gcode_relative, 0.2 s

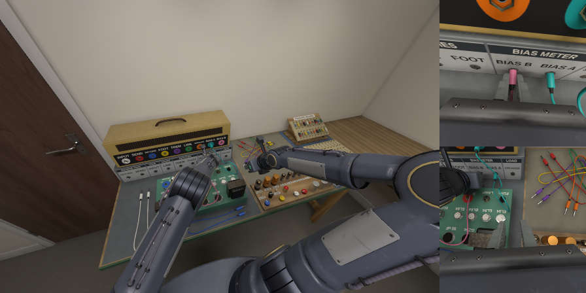R 454 -290 205, 59 10 -80, 16 -99 0, 28. L 677 -110 48, 69 1 -72, 2 -100 0, 13. Base. Head -16 41. Camera 50 -25 726, 73 -21 -66, -28 -96 0

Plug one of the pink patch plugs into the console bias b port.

T1 G91 G1 X-0.6 Y-0.1 Z0.2
T2 G91 G1 X0.8 Y0.2 Z-0.3 A0.0 B-0.3 C-0.3 S0.3
M100 (base) -0.3 0.0 0.0
